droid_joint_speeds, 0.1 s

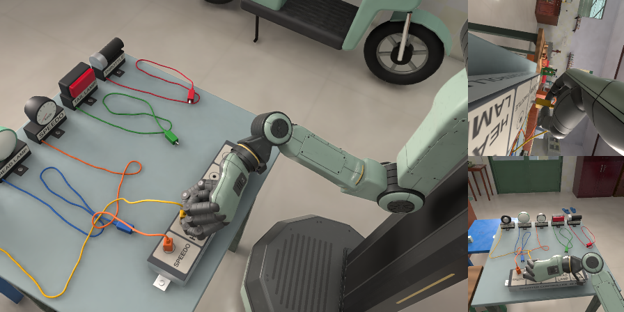R joints -3 -10 124 62 -71 -123, 507 215 82, 81 37 -45, -35 93 15, 4, tips 23 40 128, 24 71 131, 8 54 76, -14 51 67. Torso joints 614. Base. Camera 407 545 827, 3 -56 -83, -96 -24 13

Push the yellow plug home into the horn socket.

[0.01, -0.02, -0.03, 0.02, 0.02, -0.05, 1.00, 0.000, 0.000, 0.000, 0.000, 0.000, 0.000, 0.000, 0.000, 0.000, 0.000, 0.000, 0.000, 0.000, 0.000, 0.000, 0.00]
